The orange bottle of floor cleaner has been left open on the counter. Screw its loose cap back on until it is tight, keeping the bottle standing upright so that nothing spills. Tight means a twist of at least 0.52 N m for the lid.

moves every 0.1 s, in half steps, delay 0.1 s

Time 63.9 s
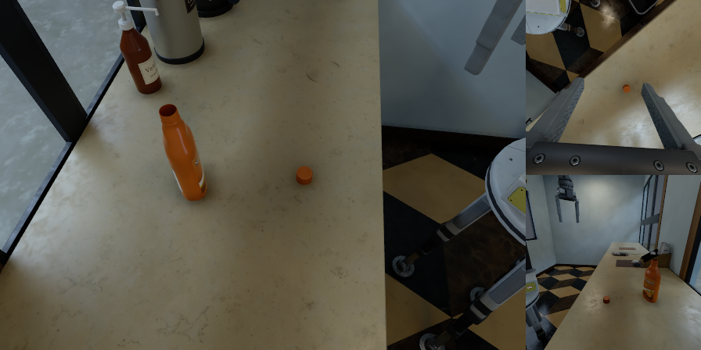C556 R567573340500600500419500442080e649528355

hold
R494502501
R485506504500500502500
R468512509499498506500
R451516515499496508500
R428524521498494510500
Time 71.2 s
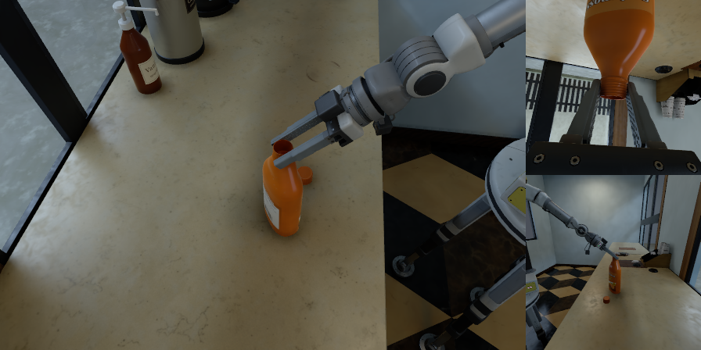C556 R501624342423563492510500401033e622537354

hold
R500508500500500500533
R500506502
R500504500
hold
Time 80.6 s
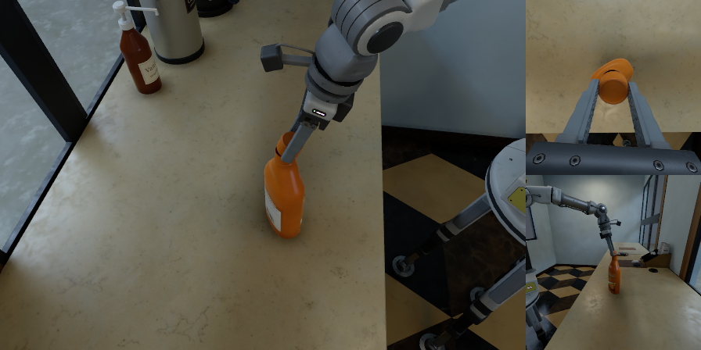C556 R506618342470595508524500597038e606548364

R493504503496500489500
R496506501495500479500
R496508501494500475500
R498508502494500473500
R500508500494500473500
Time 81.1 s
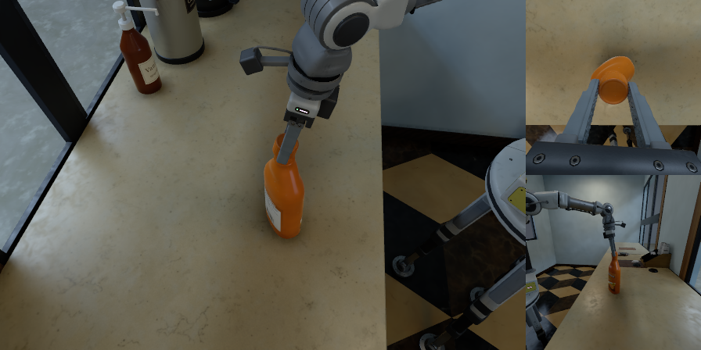C556 R504619343482598504524500597038e598556364

R502512498494500475500
R502514500496500485500
R502512500
R502510500
R500510502
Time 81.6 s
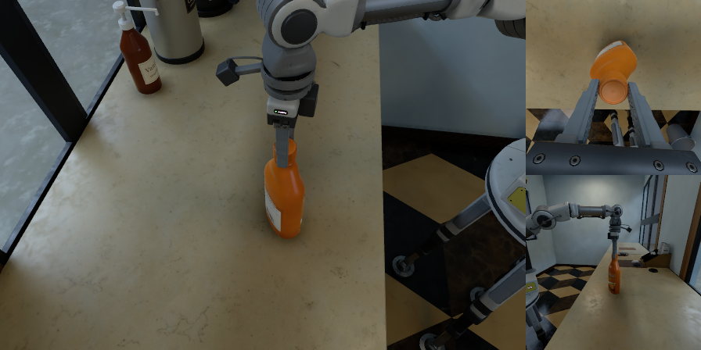C556 R505622342500600500524500597038e588569361

hold
hold
R500508500500522500500
R500514500500558500500
R500520500500584500500
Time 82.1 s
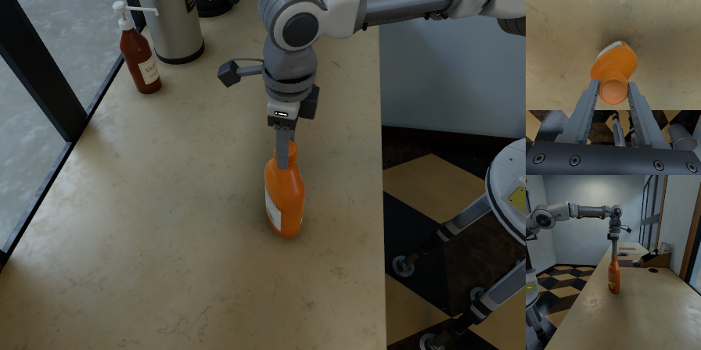C556 R505623342499600500535500594038e588568361

R498526500500594498500
R498532500500596498500
R498538500500596498500
R498542502500596498500
R498544502500596498500
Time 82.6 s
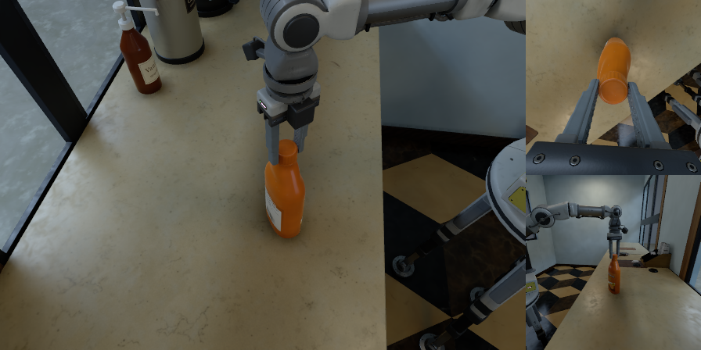C556 R505623342499600500590501544038e589568359

R498546500500596498500
R496546499500596498500
R496546499501596496500
R496548499499596496500
R498548500499596496500
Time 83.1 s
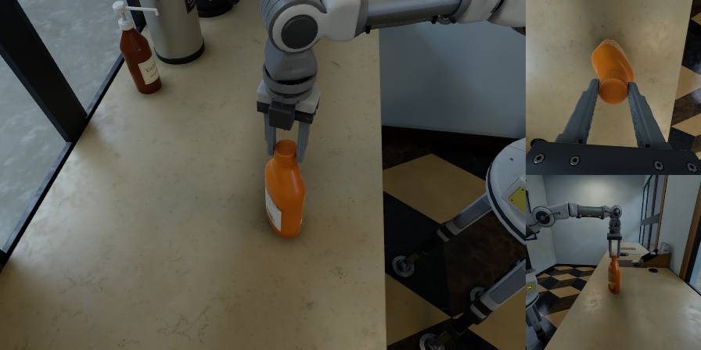C556 R505623342499600500591501459038e589568356

R498548500499594496500
R498548500499596494500
R498548500499594494500
R498548500499596496500
R498548500499594496500
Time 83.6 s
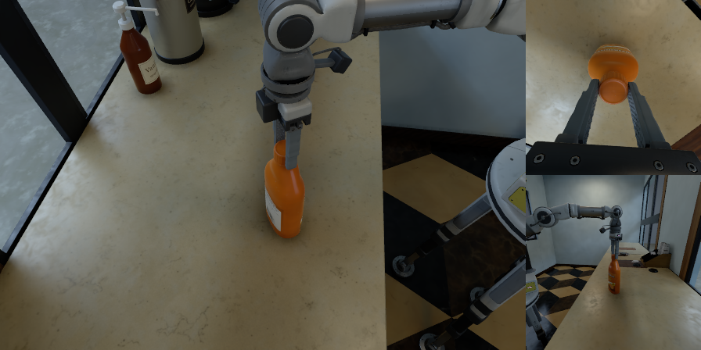C556 R505623342500600500528500404038e588569354

R498548500499596496500
R498548500499596496500
R498548500498596498500
R496550497501594496500
R496550497501594496500
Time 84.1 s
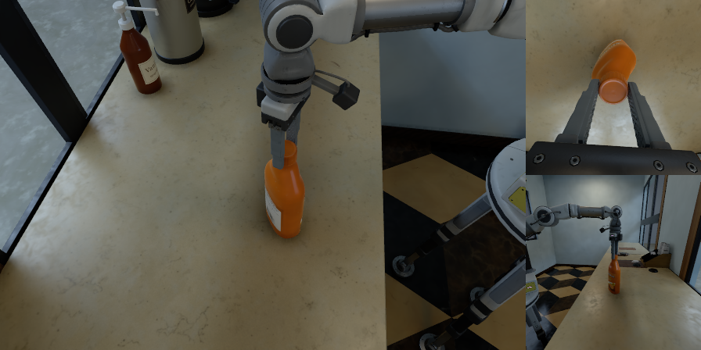C556 R505623343499600500444499417038e589568351

R498548498501596496500
R498548498501596496500
R498550498501596496500
R498550498499596496500
R496550497499596496500
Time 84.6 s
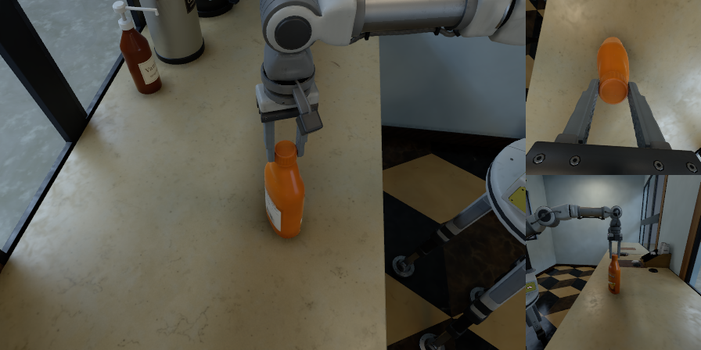C556 R505624343500600500400500497038e589568349

R496550497499596496500
R496550497499580496500
R498550500499556496500
R498550498499542496500
R498550498499536496500
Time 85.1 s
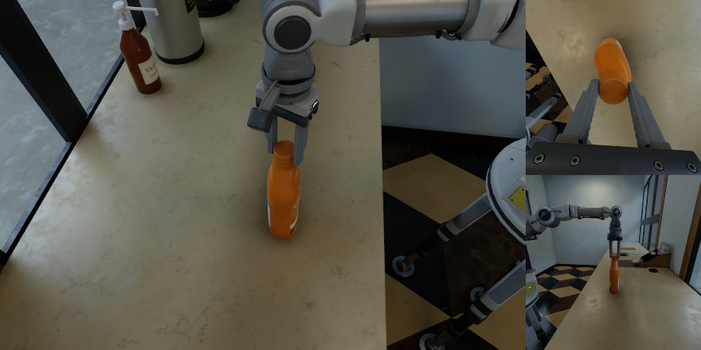C556 R505624343499600500417500556038e589568347

R496504499500496500500
hold
hold
hold
R498504500
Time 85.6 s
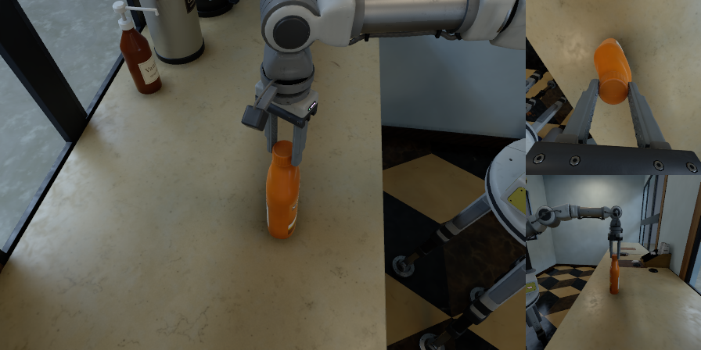C556 R504624342499600499420500559038e590568347

R498504500500496500500
R498504500500476500500
R500504500500452500500
R500504500500436500500
R500504500500438500524
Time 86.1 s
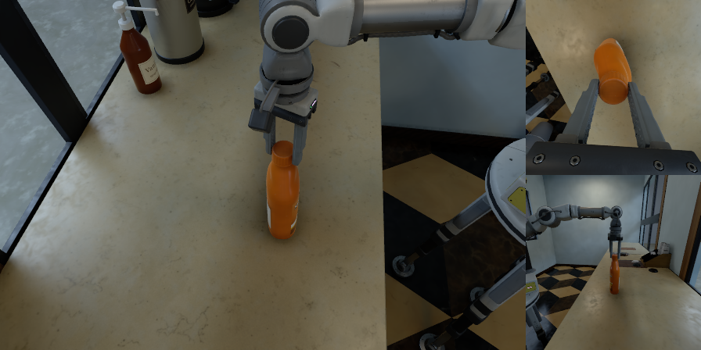C556 R504624342499600499410500544038e589568348

R498504500500458500500
hold
R500500500
hold
R500498500502492500500
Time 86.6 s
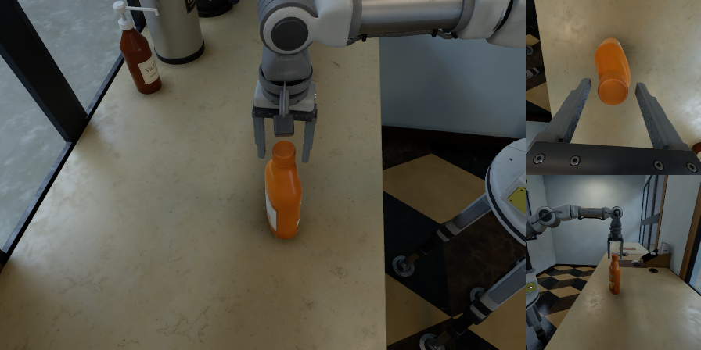C556 R504624342500600499401500515062e589568349

R500496500502480500500
R500494500501462504500
R498494502500448512500
R496494501502434525500
R494494499507422535500
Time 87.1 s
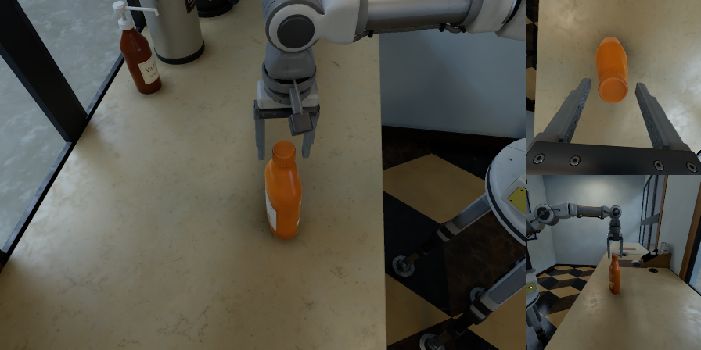C556 R504623342496600499401496489062e592564349

R494496499513416543500
R494500499519416544500
R494504499525420545500
R494504499529422545500
R494506499538424544500
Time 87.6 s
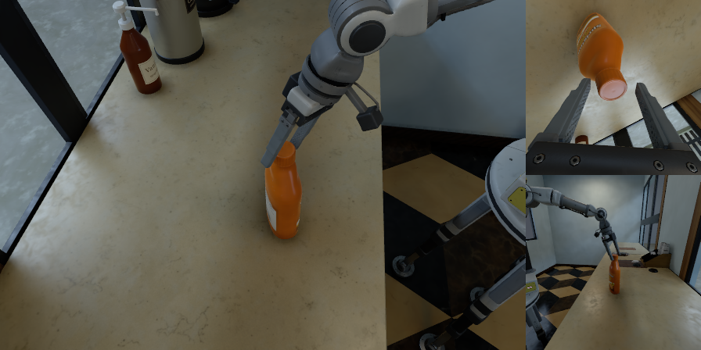C556 R502623342461592497441472424062e610545353

R494508499541430545500
R494508497542438541500
R496506499537452534500
R496504499524470526500
R496504499511486520496
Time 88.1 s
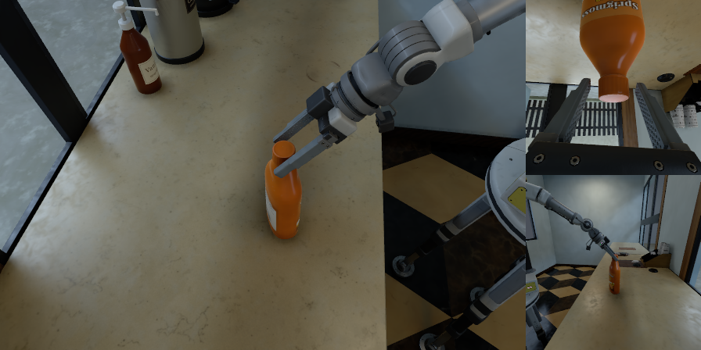C556 R501624342432573493504494400062e620538358

R498502500504496513500
hold
hold
R500500502500500500460
R500500500500500500460
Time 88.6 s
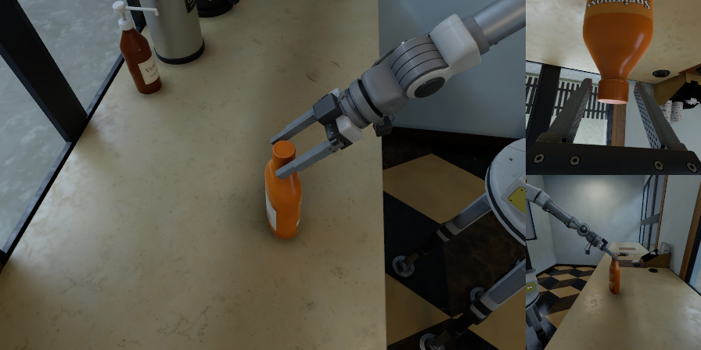C556 R501625342425566492511500401058e621538356

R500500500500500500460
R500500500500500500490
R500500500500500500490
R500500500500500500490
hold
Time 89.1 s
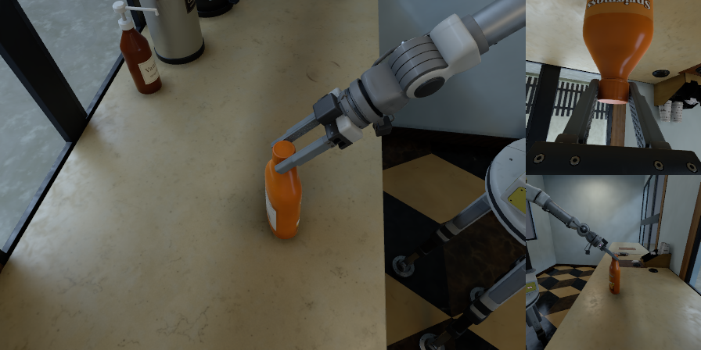C556 R501625342425566492511500401038e621538356

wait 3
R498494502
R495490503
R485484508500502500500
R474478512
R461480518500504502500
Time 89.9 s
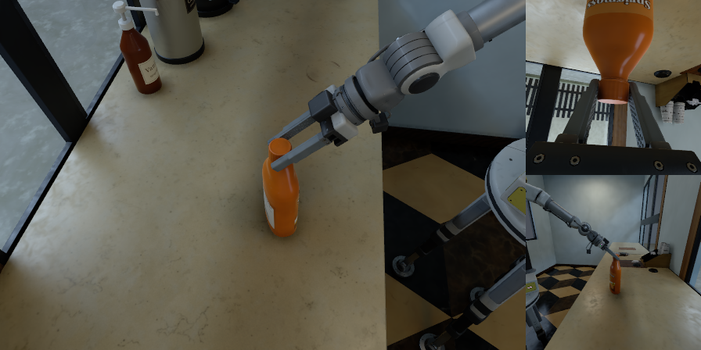C556 R498623343426567493510500401039e620538357

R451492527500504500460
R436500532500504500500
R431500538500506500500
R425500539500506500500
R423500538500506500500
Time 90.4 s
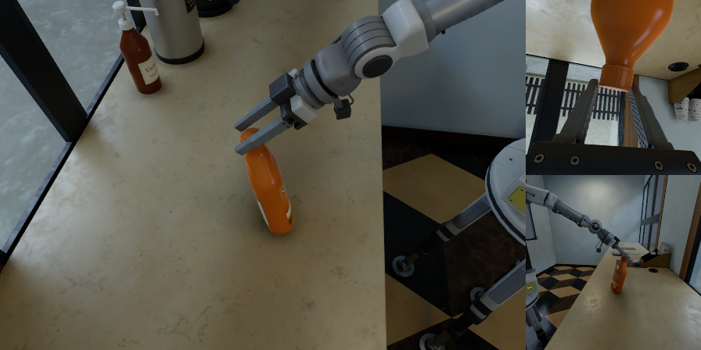C556 R483621351425566496506500400042e610544361

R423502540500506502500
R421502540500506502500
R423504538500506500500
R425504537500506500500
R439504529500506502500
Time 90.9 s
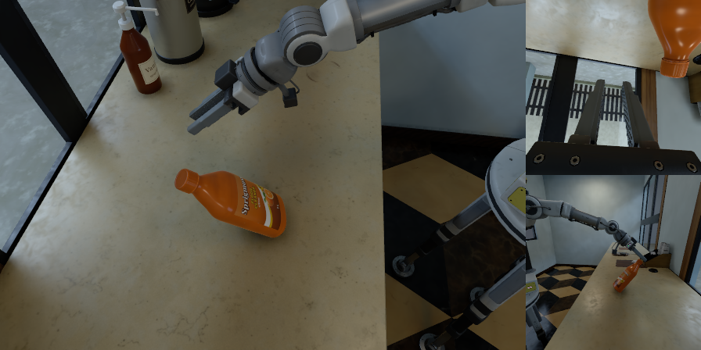C556 R460622362426567500500500400009e591564365

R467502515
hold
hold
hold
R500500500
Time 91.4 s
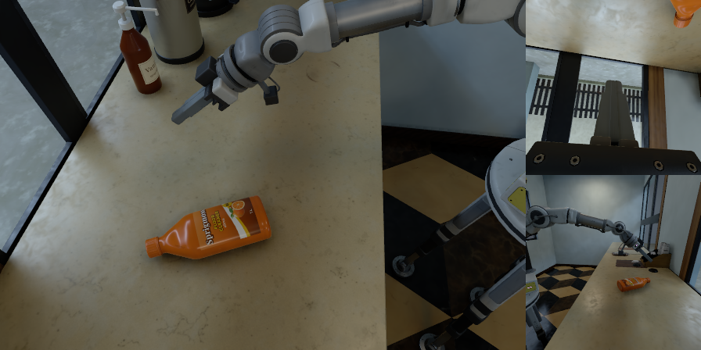C556 R455622364425566501498500400000e588569365

hold
hold
R502490500500500500540
R507478497500500500540
R523464494500500500540
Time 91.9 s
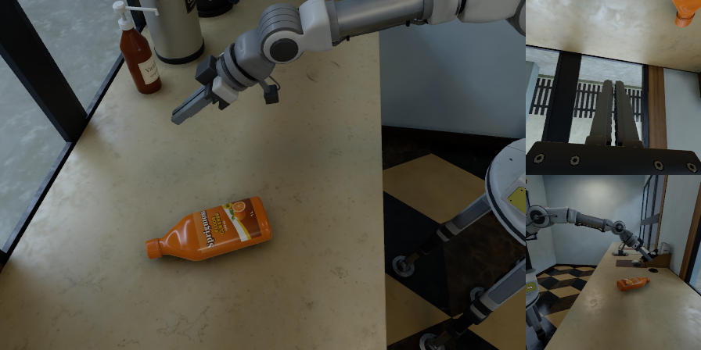C556 R456621364425566501498500400011e588569365

R545456487500498500540
R572452479500498500540
R593456472500496500533
R609466467500496498500
R615476466500494498500
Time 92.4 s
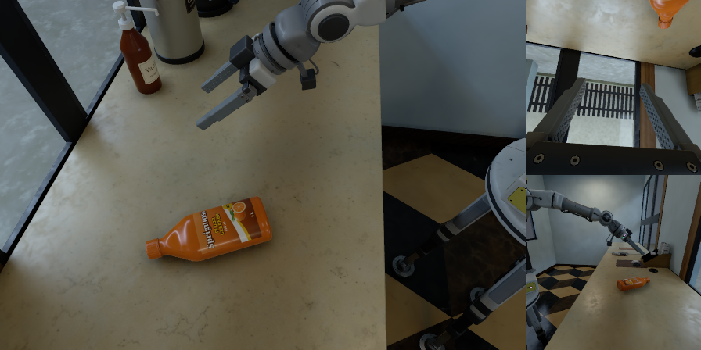C556 R473610359424565500500500400080e602552364

R617484462500494498500
R615492462500494498500
R614500459500492500500
R604510460500492500500
R581524462500492498500
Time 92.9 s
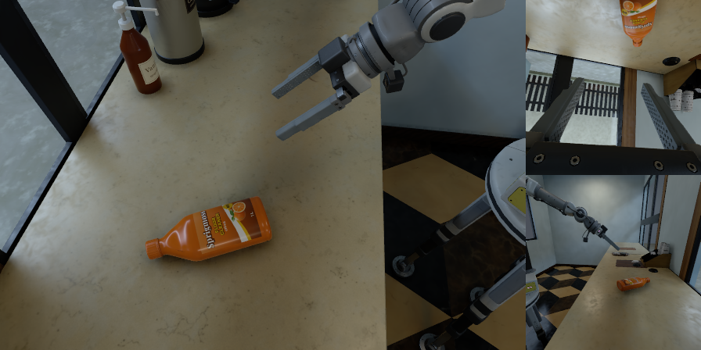C556 R507607348424565495507500400080e633532360

R556532466500494498500
R522530479500496498500
R498522489
R490514496
hold
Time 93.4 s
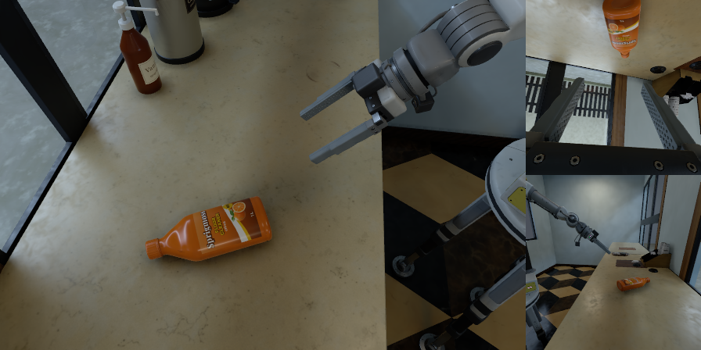C556 R513613343425566493510500401080e636531358

hold
hold
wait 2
R492504499500498498480
R483508495
R465516492501498496500
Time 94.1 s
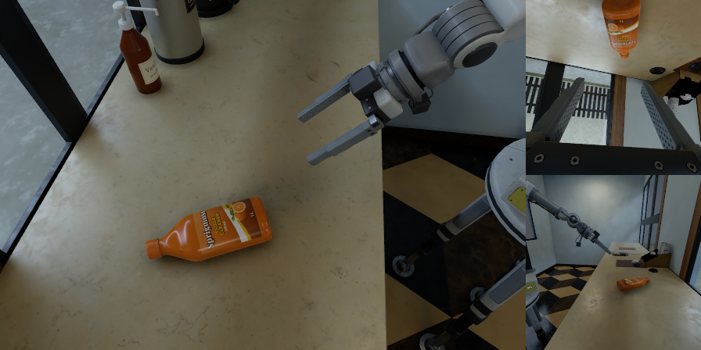C556 R512614343426567492511500401071e634531359

R449524488501496494500
R431536485501494492500
R422544482501494492500
R414552478502492490500
R414560478502492490500
